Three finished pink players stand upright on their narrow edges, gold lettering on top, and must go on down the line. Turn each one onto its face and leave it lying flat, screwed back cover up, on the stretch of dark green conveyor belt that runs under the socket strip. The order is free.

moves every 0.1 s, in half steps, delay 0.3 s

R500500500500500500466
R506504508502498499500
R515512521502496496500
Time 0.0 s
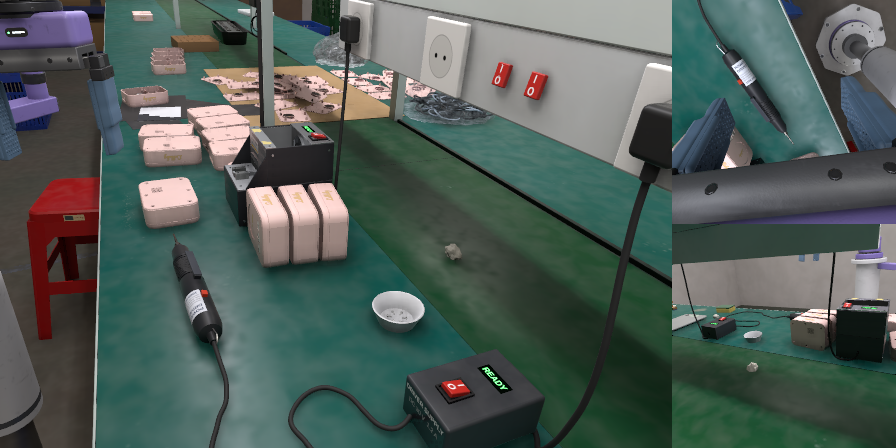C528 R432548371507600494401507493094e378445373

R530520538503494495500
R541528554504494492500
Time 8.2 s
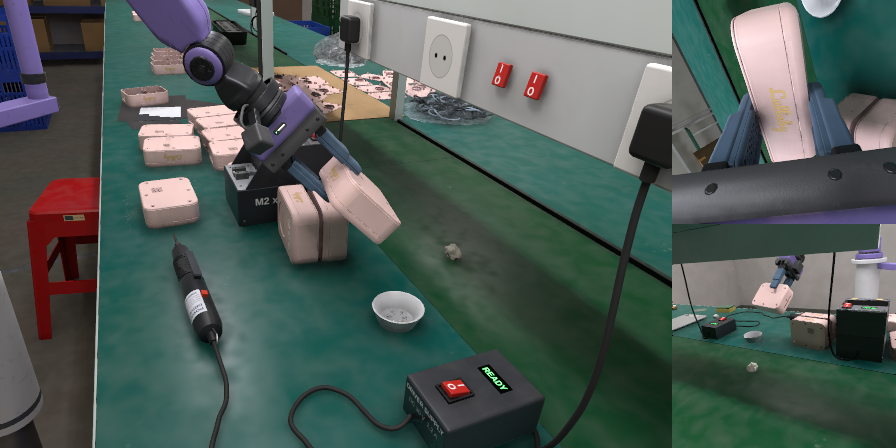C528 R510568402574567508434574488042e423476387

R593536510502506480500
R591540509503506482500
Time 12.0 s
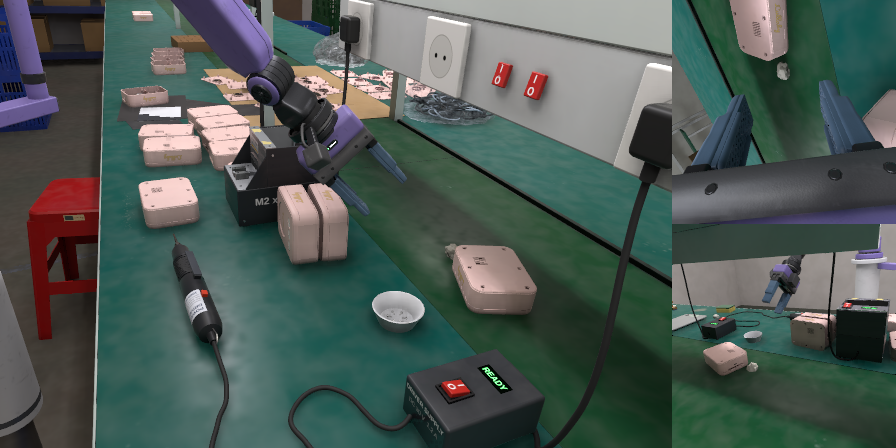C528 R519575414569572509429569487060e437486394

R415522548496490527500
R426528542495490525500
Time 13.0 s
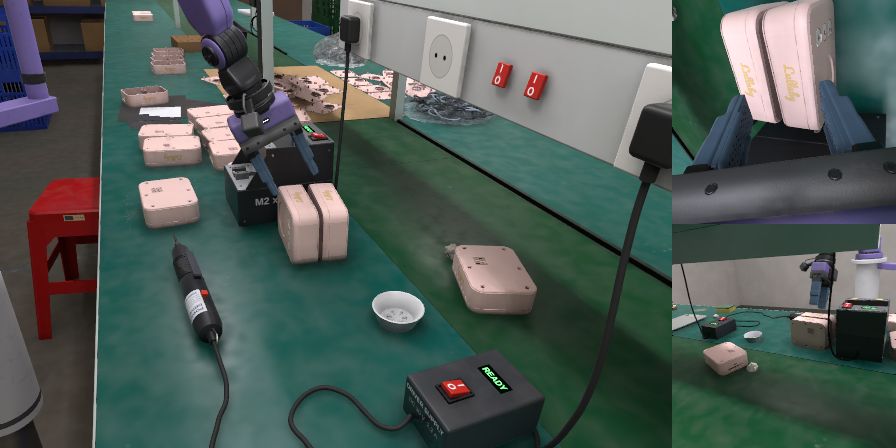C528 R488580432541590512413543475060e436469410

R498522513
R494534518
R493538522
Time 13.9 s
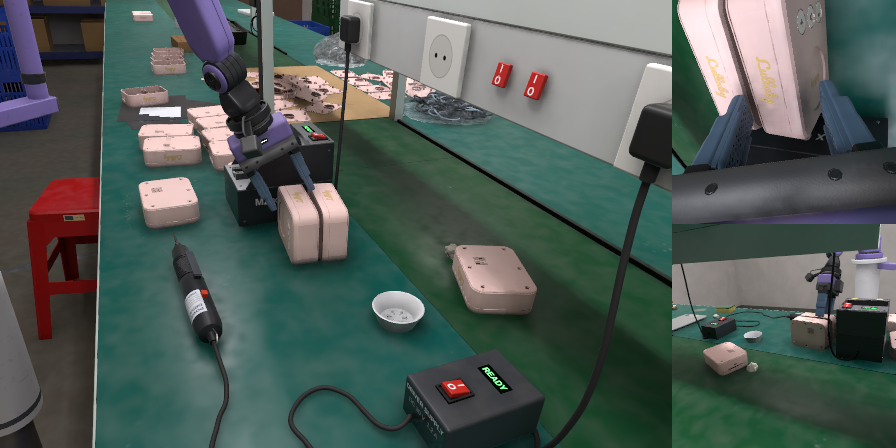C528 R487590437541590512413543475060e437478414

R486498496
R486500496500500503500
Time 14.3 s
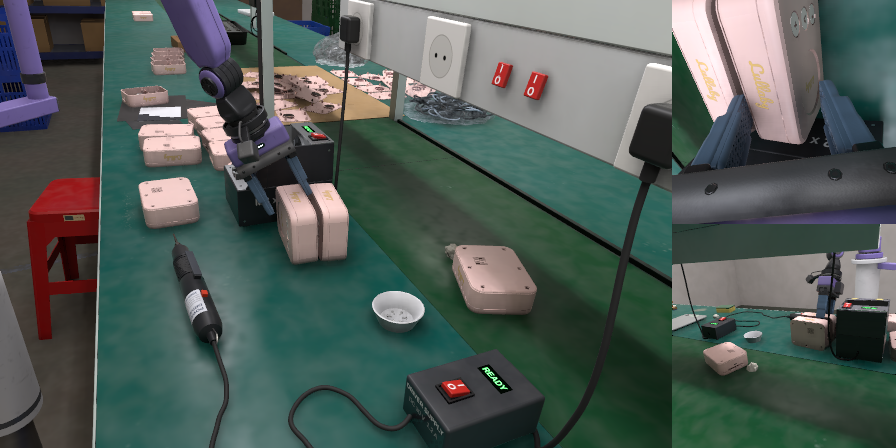C528 R485591436542590512413543475060e435479413

R486508496500500506500
R486508496498500504500
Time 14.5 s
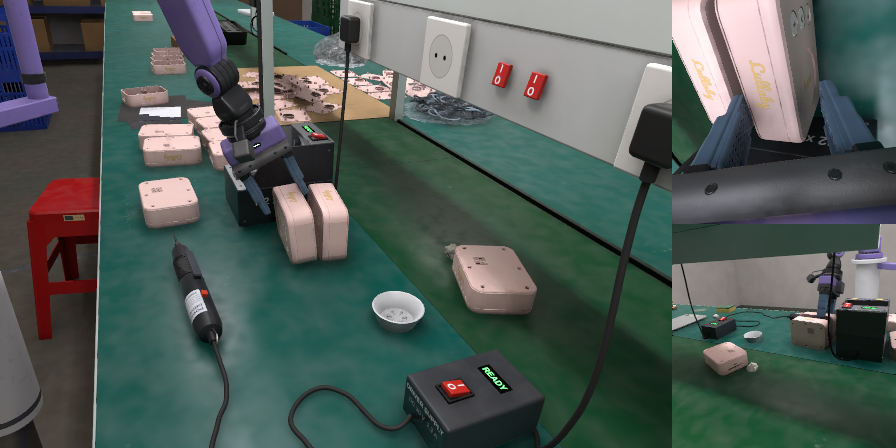C528 R484591436541590512413543475060e434479413

R492506496498500504500
R496502498
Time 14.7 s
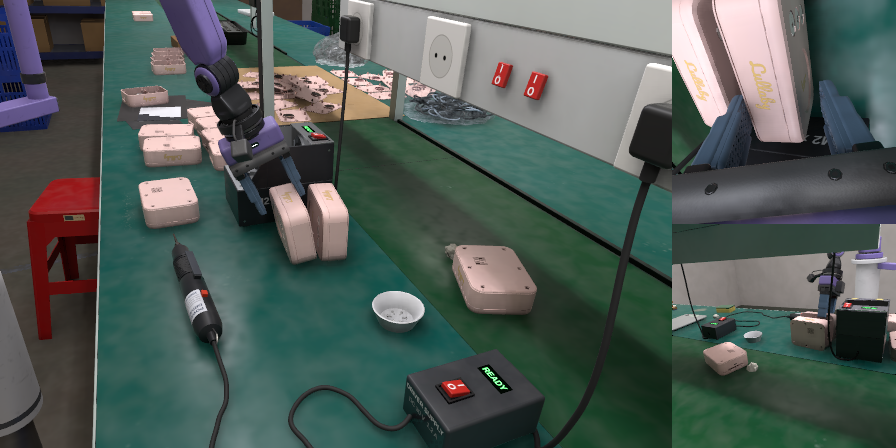C528 R482591436539592511412540474060e435478414

hold
hold
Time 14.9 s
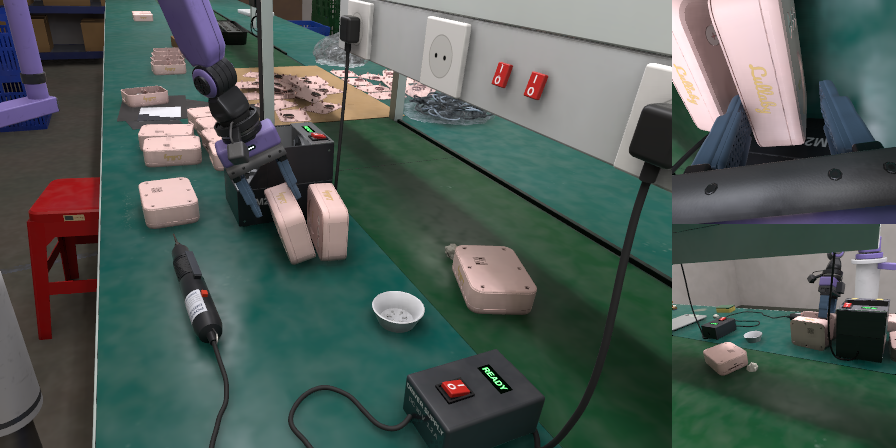C528 R480592435537592511411538474060e435478414

hold
R500500500500500500478
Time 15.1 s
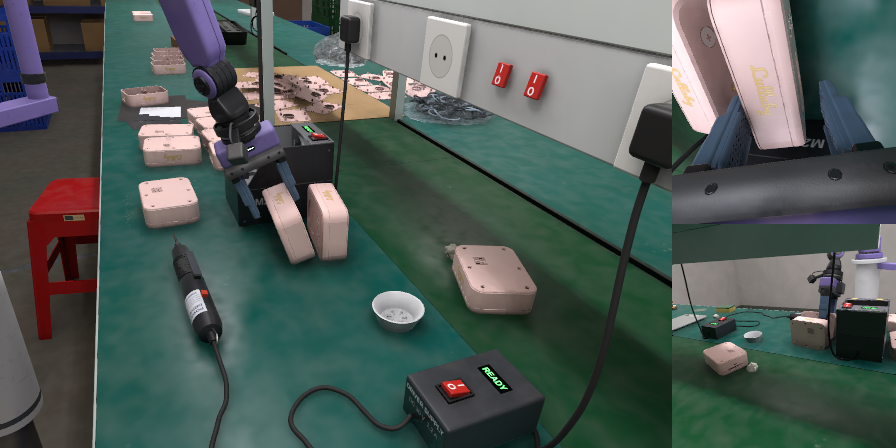C528 R480592435536593510411537474060e436478414

hold
hold
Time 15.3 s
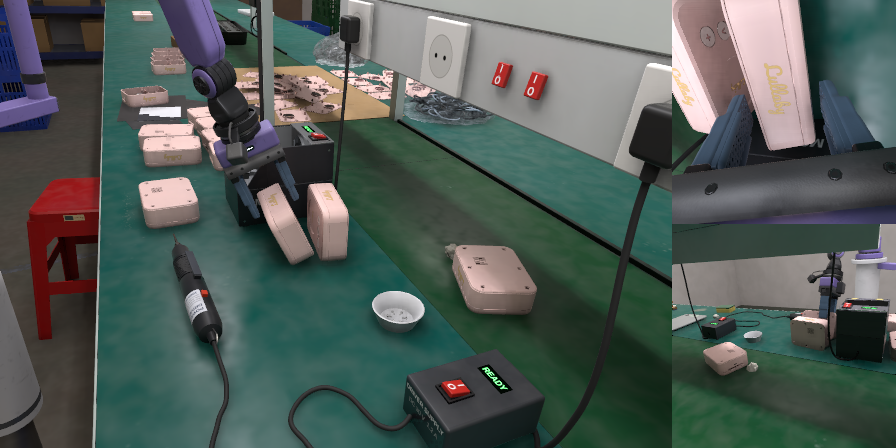C528 R480592435536593510411537474060e436478414

hold
hold
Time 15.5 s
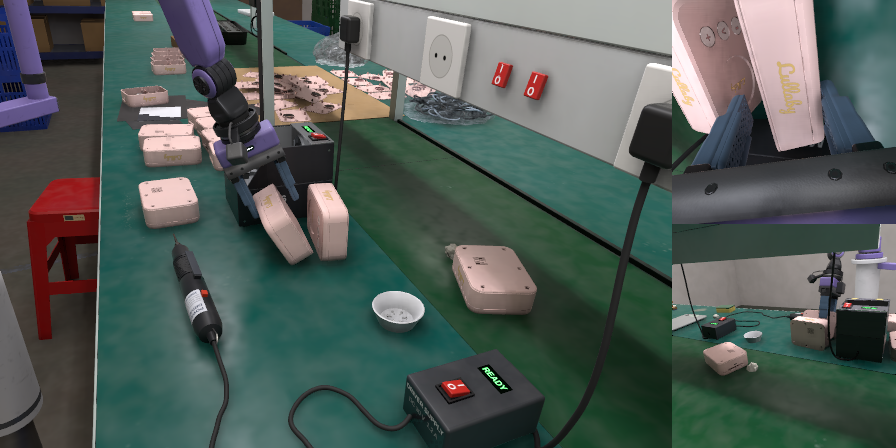C528 R480592435536593510411537474060e436478414

hold
R500496500
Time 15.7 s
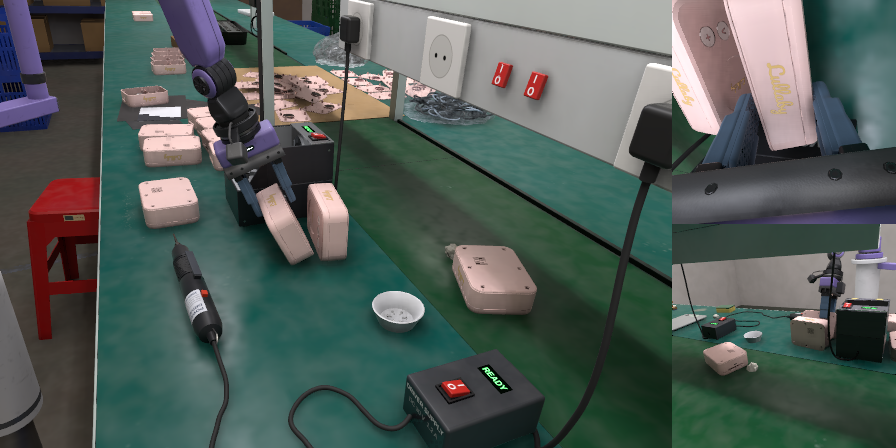C528 R480592435536593510411537474042e436478414

R500488500500500500506
R497476500
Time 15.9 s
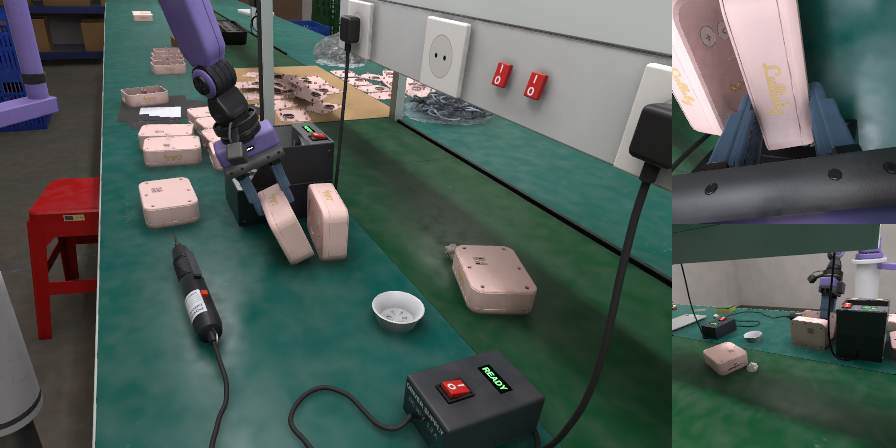C528 R480592435536593510411537474042e436478414

R497464500
R497460500
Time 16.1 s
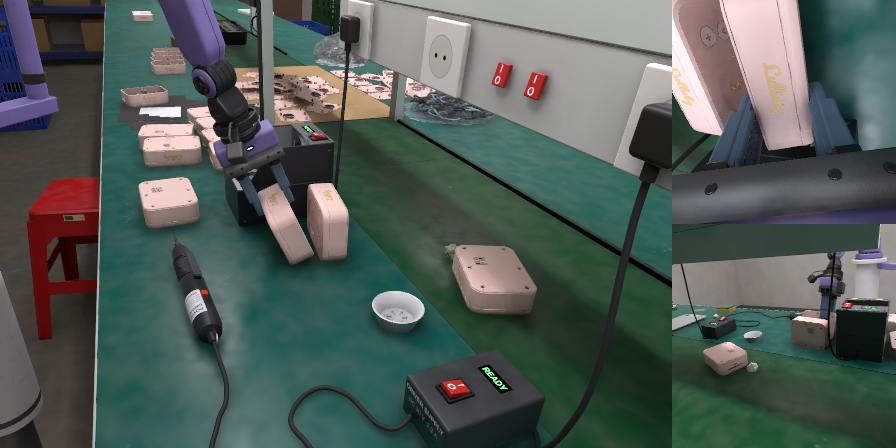C528 R480592435536593511411537474042e436478414

R497468500
R499480498
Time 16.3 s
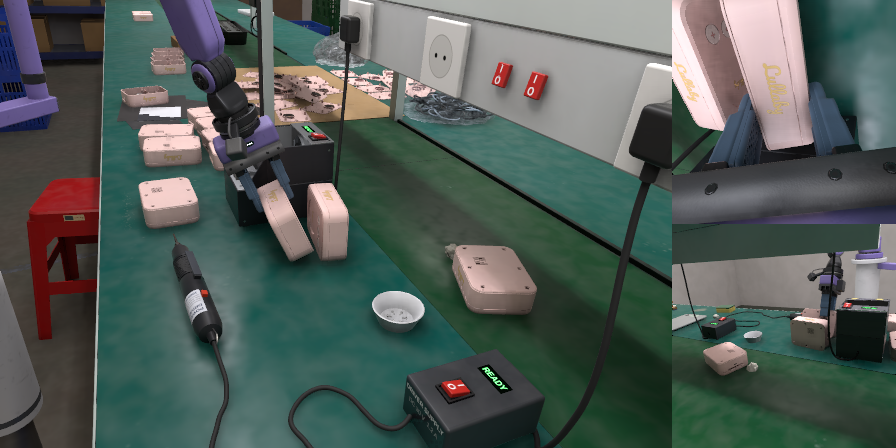C528 R480590435536593511411537474042e435475414

hold
R500496500
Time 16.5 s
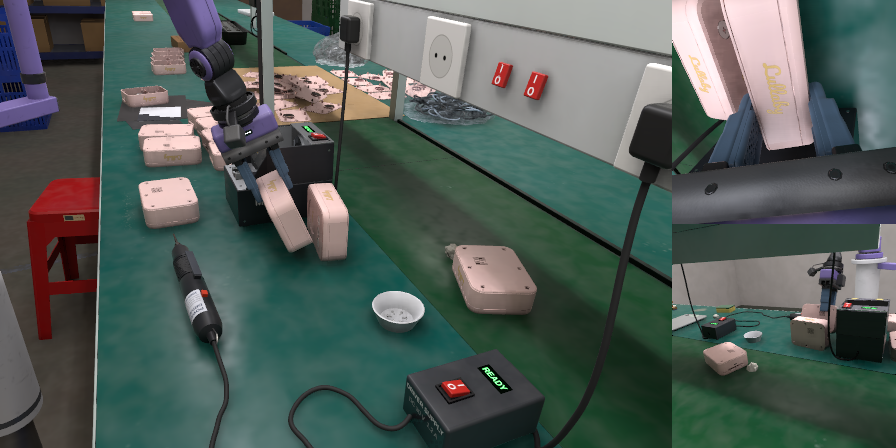C528 R479585435536593511411537474042e435471414

hold
R500500500
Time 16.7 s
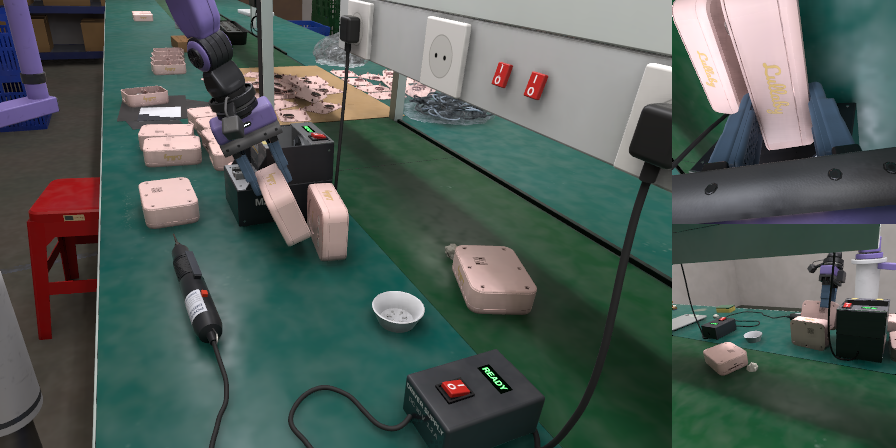C528 R479583435536593511411537474042e434469414

hold
hold
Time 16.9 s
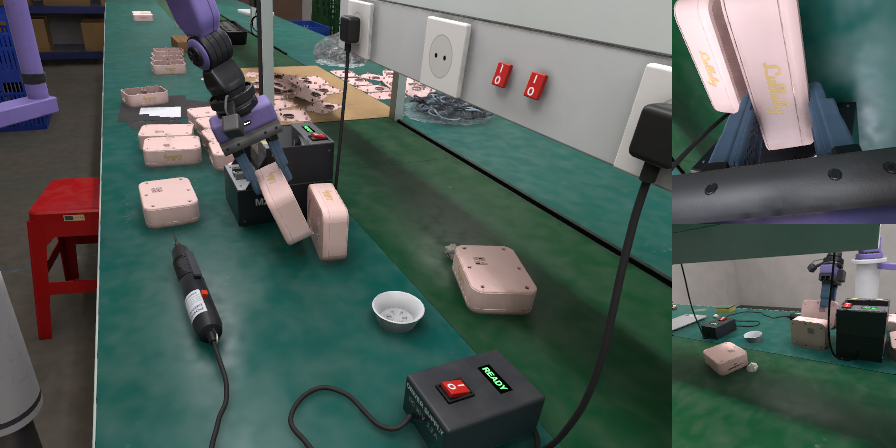C528 R479582435536593511411537474042e434468414

R496482495
R494464490
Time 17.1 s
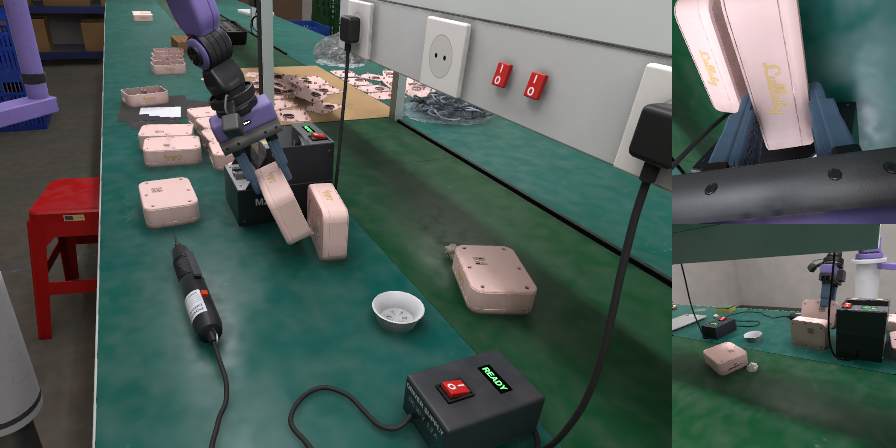C528 R479582435536593511411537474042e434468414

R500442484502498496500
R512426480504496489500
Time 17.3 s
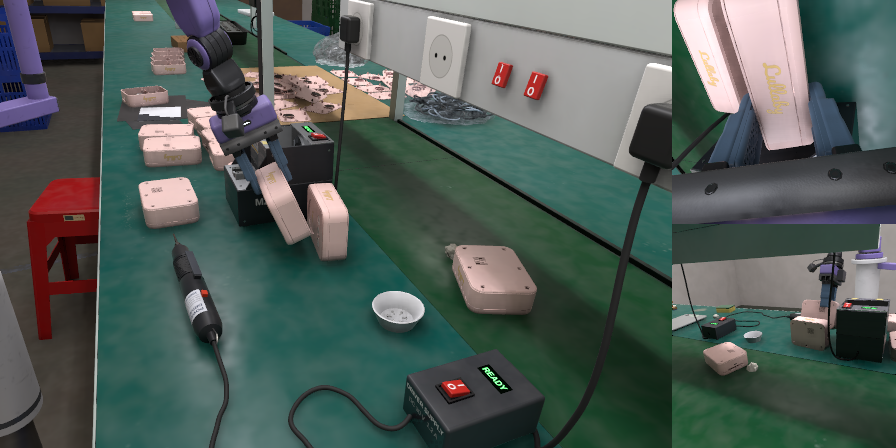C528 R479583435536593511411537474042e434469414

R541430484507494481500
R572444492511494475500
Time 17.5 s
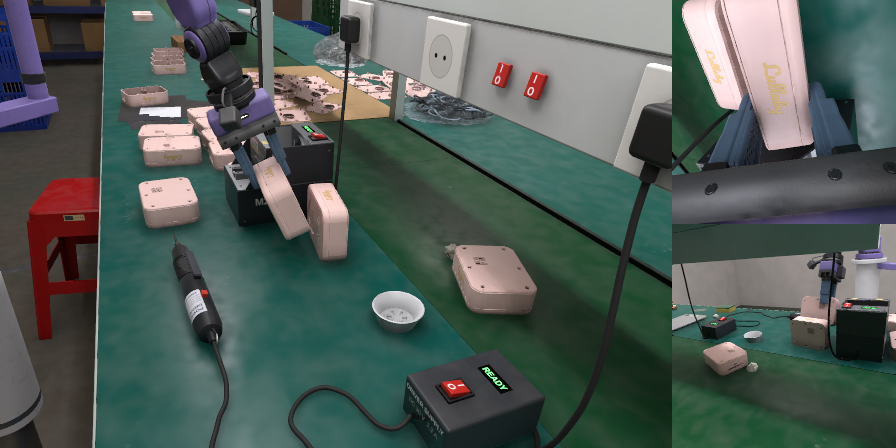C528 R478579433536593511411537474042e433465413

R582468501511494475500
R580490508509492477500
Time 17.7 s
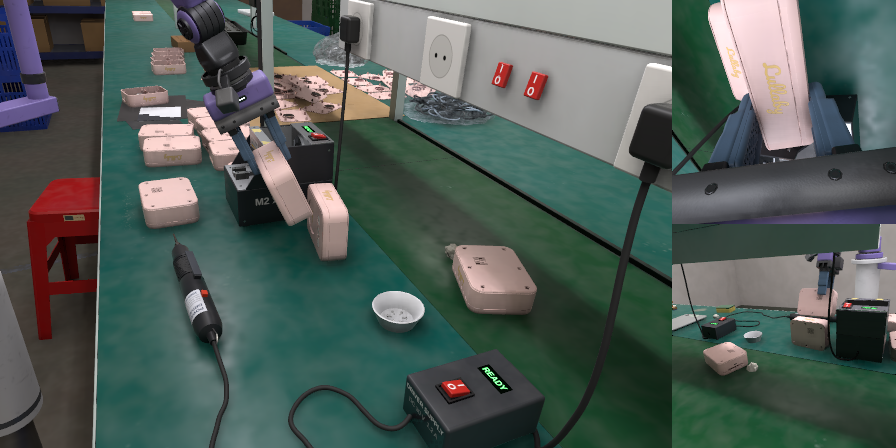C528 R479570431539591513413541473042e428459409

R581504515507492478500
R588516523507494478500
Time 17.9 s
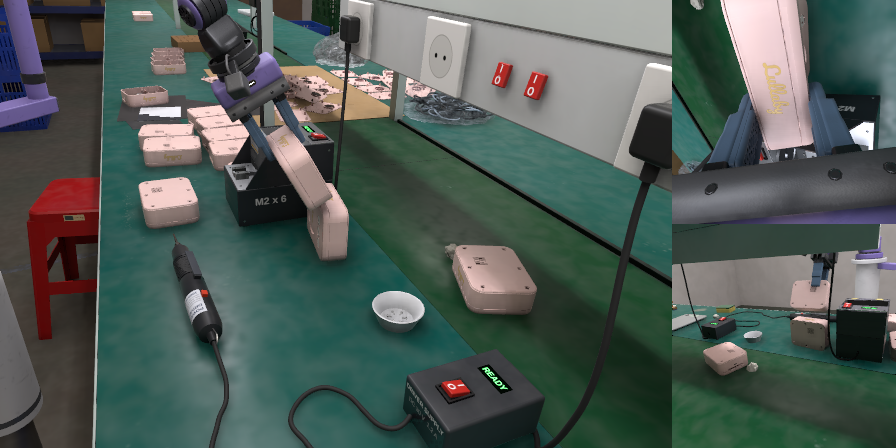C528 R487564430547587517418550473042e426459404

R590528529509496479500
R590534532509496482500
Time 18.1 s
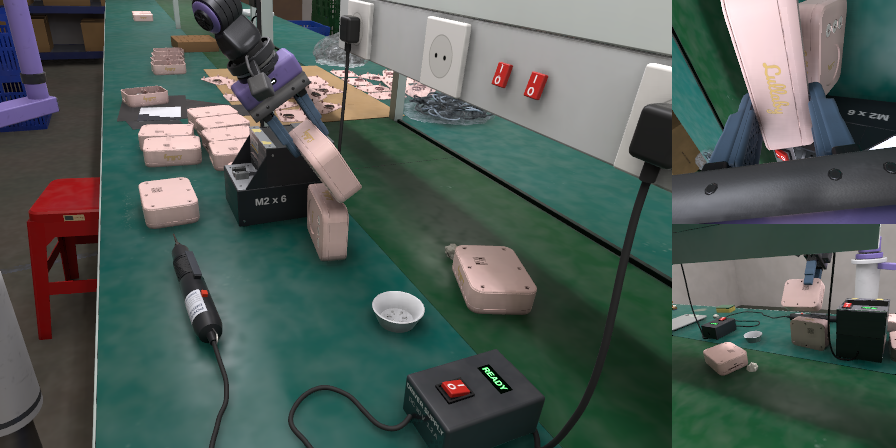C528 R496563431554582521423558473042e426465400

R590536532507496484500
R588540533506496485500
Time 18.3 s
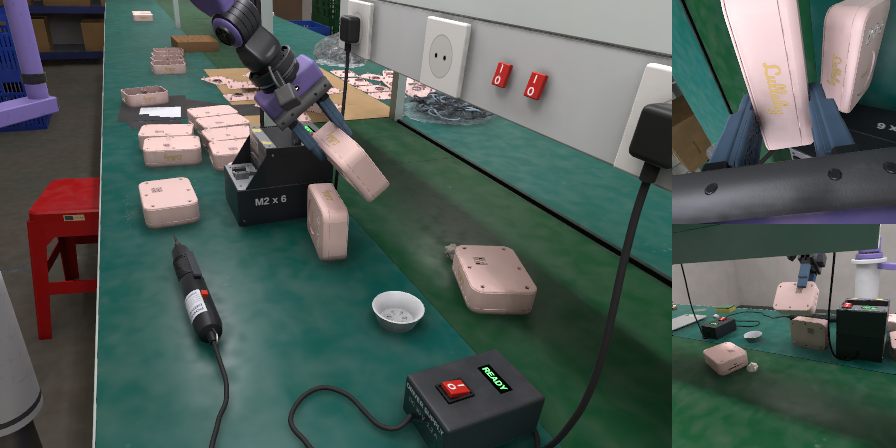C528 R506565433560576525429565472042e428474399

R587542534506496485500
R584544534506496485500
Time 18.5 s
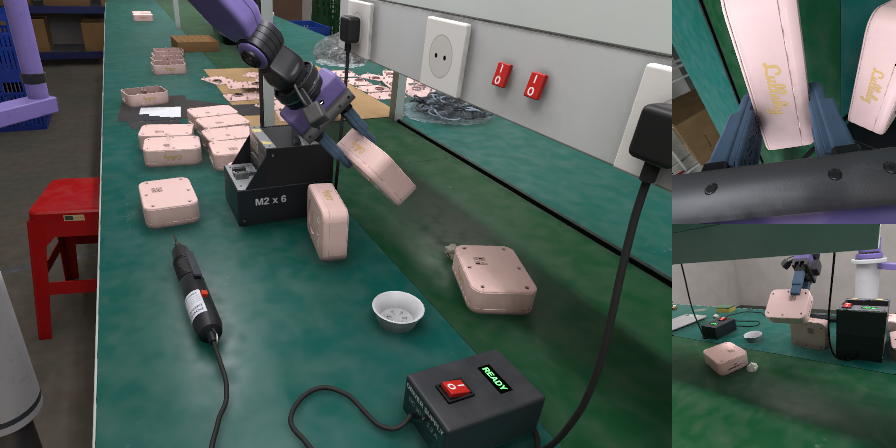C528 R516568436564571528434570473042e432484400

R584546534505496488500e544608515
R584546534505496488500e547610518
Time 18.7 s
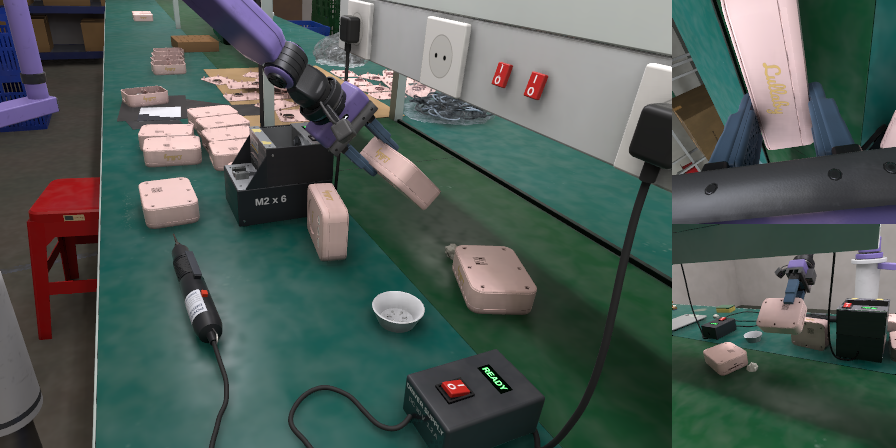C528 R526573440567567531438574474042e437495401

R584546534505498488500
R571540531505498488500
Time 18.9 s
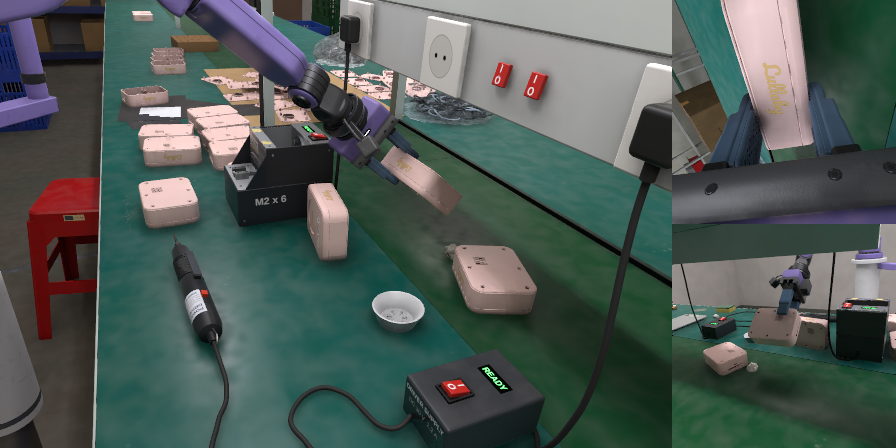C528 R535578443570563533443578474042e442506403

R562534526504498489500
R552534521504498492500
